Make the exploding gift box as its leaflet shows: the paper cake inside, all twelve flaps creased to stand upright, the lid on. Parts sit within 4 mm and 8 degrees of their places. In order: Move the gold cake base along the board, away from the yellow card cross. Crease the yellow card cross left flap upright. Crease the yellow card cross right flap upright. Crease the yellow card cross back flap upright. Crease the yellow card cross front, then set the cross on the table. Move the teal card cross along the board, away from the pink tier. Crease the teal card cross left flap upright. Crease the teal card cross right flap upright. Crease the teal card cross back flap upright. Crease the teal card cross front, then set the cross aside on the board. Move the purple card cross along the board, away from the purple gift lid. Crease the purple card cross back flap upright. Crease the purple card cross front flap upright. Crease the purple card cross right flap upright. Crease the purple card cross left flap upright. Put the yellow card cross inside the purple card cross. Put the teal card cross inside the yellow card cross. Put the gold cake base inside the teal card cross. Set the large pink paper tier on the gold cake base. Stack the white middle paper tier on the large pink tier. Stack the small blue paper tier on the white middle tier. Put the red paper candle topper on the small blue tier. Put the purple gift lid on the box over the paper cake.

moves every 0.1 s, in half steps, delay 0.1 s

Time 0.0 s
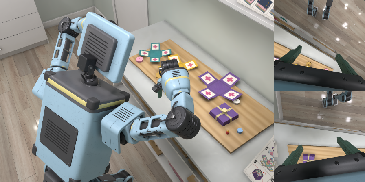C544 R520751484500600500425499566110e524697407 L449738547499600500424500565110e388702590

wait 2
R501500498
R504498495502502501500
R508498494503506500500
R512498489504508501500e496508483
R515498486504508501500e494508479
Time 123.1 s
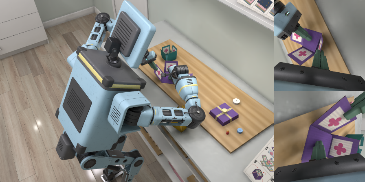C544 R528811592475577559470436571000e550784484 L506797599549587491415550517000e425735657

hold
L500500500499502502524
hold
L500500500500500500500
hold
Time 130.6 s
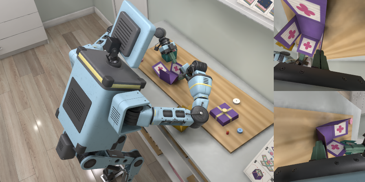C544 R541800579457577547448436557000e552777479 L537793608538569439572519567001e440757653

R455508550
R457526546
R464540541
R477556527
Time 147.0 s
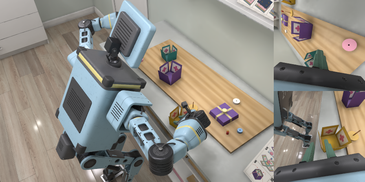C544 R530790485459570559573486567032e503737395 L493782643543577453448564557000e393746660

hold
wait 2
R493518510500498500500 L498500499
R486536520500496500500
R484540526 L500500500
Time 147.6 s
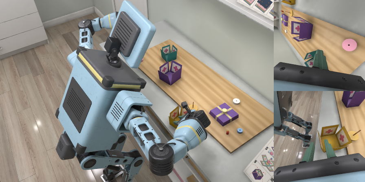C544 R530792486459570559572486567032e504737395 L493782642543577453448564557000e393746660

R486532522
R490520513
hold
R500500500
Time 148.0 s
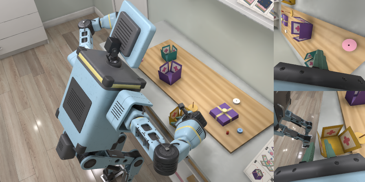C544 R527799490458570558572486568032e508740397 L493782642543577453448564557000e393746660

R502498501500500500468
hold
R500500500
hold
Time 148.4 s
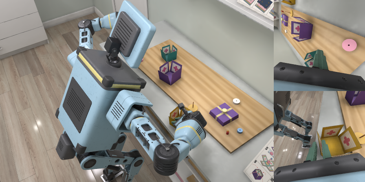C544 R527799490458570558572486568009e508740397 L493782642543577453448564557000e393746660

hold
hold
R499478517
R497454536
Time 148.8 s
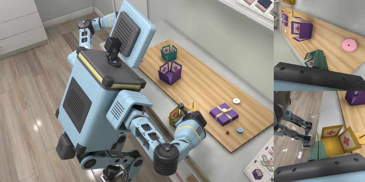C544 R527798491458570558572486568001e508740397 L493782642543577453448564557000e393746660

R497436551
R496428557498500499500
R497424560
R497424560
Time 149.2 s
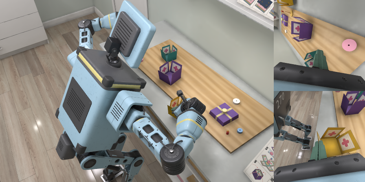C544 R526784502458570557571486569001e515745399 L493782642543577453448564557000e393746660

R498428563
R496434571
R495448583e592552597
R495462592499502502500e587534614
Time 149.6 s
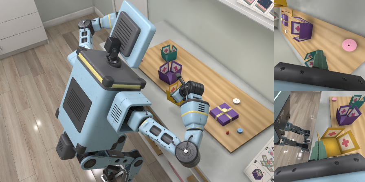C544 R525769517458570558571486569001e532757412 L493782642543577453448564557000e393746660

R494476600e576522618
R494488605499500502500e564516621
R493494607498500504500e550510617
R493494607
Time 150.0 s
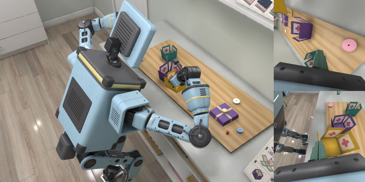C544 R524764539457571556572489569001e549763437 L493782642543577453448564557000e393746660

R493496607499502502500
R493496607499502502500
R493494607
R494496605501500503500
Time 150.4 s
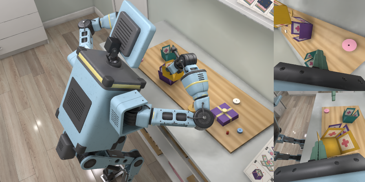C544 R522763562456571555572491569001e555763463 L493782642543577453448564557000e393746660

R496498601498502504500
R495506592498502504500
R497528565
R500554533
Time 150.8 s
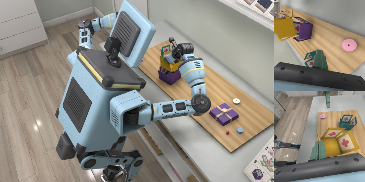C544 R521764583455571554573494569001e555761484 L493782642543577453448564557000e393746660

R502568510e498532490
R502568501
R500568500
R500566500
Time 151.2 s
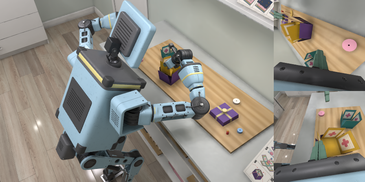C544 R521778585455571555573493568001e554767485 L493782642543577453448564557000e393746660

R502560501
R502552501
R500532500
hold
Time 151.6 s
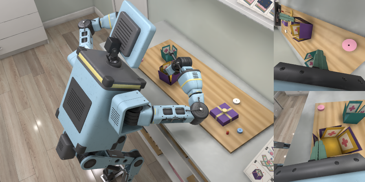C544 R521790586455571555573493568001e553775483 L493782642543577453448564557000e393746660

R500500500
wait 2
R498508499503500499500
R496516498503500497500
R496520498504500495500
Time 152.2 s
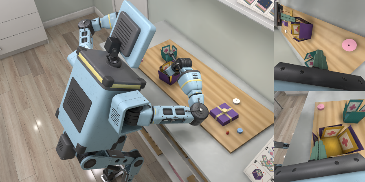C544 R521792586456570555573492568001e553776482 L493782642543577453448564557000e393746660

R496520498506500496500
hold
hold
hold
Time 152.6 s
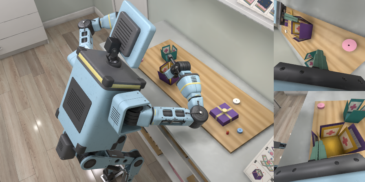C544 R520795585457570558573488568001e552778480 L493782642543577453448564557000e393746660

R505504504500500500513
R507504508
R507504508
R504498502
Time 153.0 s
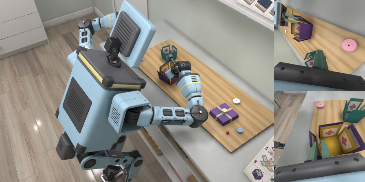C544 R521795586457570558573488568014e552778480 L493782642543577453448564557000e393746660

R502480495
R502462490
R504458495500502500500
R506464511500504500504
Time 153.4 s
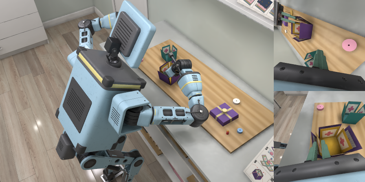C544 R522790585458570558573488568014e553777480 L493782642543577453448564557000e393746660

R503480546501508498500
R502494578501514498505
R500504597500516500500
R502502606500518500503
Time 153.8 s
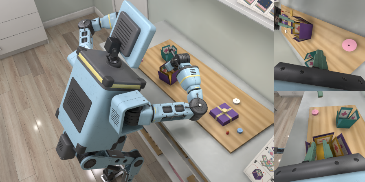C544 R522787597462570561577488562022e552773488 L493782642543577453448564557000e393746660

R502502606501518498500
R502502606501520498504
R504504607501520498500
R503502605503518499503
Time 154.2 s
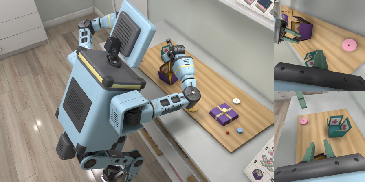C544 R523788619471570565585487551029e547770507 L493782642543577453448564557000e393746660

R503502591503516499500
R502502573501514498500
R503500541
hold
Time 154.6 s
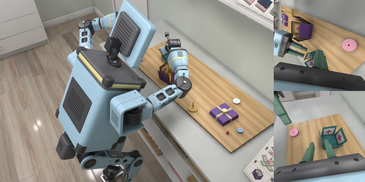C544 R523788637478570568590487542032e537766523 L493782642543577453448564557000e393746660

R502500501
hold
R499502502
R498512505
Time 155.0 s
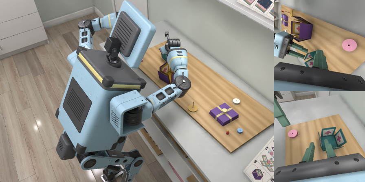C544 R523788637479570568590486542032e536766524 L493782642543577453448564557000e393746660

R497524512
R494534517
R490536522
R491532520500502500500
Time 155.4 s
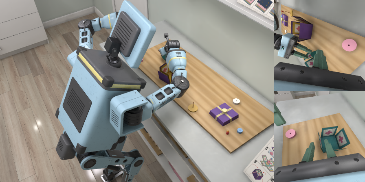C544 R522794640479570568590486542032e534767526 L493782642543577453448564557000e393746660

R494524517
R498514510
hold
hold
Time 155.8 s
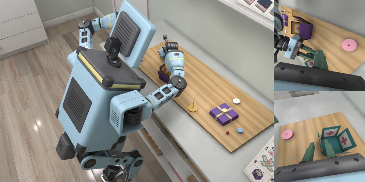C544 R521798643480570568590486541032e531769529 L493782642543577453448564557000e393746660

R500500500500500500468
hold
hold
hold
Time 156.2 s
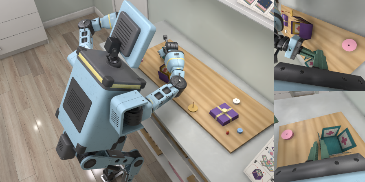C544 R521798643480570568590486541003e531769529 L493782642543577453448564557000e393746660

hold
hold
R501472494
R501442487
R500418485
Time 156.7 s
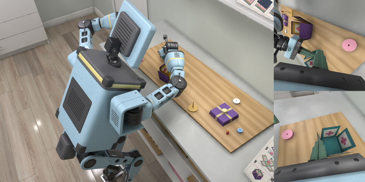C544 R521796643480570568590486541001e531768529 L493782642543577453448564557000e393746660

R500408480
R502406472
R503412460500498500500
R503430435499490502500
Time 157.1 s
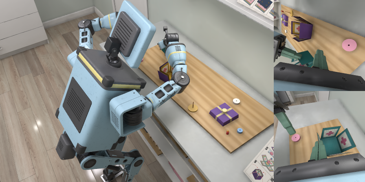C544 R521777638480570568590486541001e535759526 L493782642543577453448564557000e393746660

R501452410496482505500
R503474396494480508500
R503490392494478508500
R502498389494478508500
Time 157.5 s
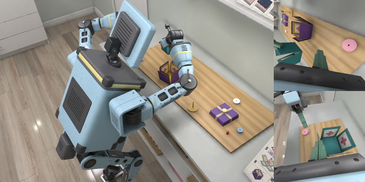C544 R522765621471571565586490550001e544757515 L493782642543577453448564557000e393746660

R502498389494478508500
R503500392494478508500
R503506401492480507500
R503528431495486506500
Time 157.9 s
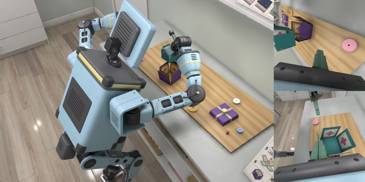C544 R523764598457571557578496563001e551761499 L493782642543577453448564557000e393746660

R500552465498492504500
R499568487
R501570498
R500570500
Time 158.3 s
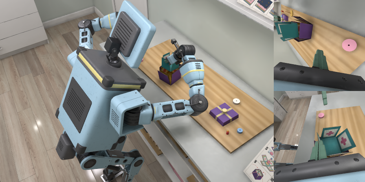C544 R523774588452570552573500568001e553769490 L493782642543577453448564557000e393746660

R500568500
R500562500e495526487
R502552501
R500532500
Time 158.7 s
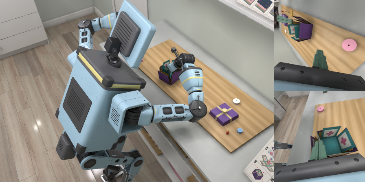C544 R523788588452570552573500568001e552776487 L493782642543577453448564557000e393746660

hold
R500500500
hold
R500502500
R500510500
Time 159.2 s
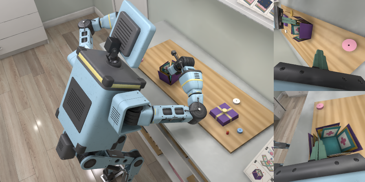C544 R523792588452571552573500568001e551778486 L493782642543577453448564557000e393746660

R500518500501500498500
R501522498
R499520497503500499500
R498514499
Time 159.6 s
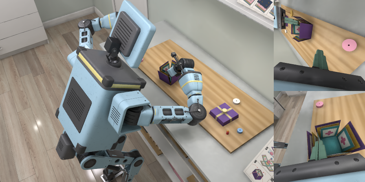C544 R523796587452571552573499568001e551780485 L493782642543577453448564557000e393746660

hold
hold
R505502504500500500513 L488518501518532499513
R509502509 L477538503533562500528
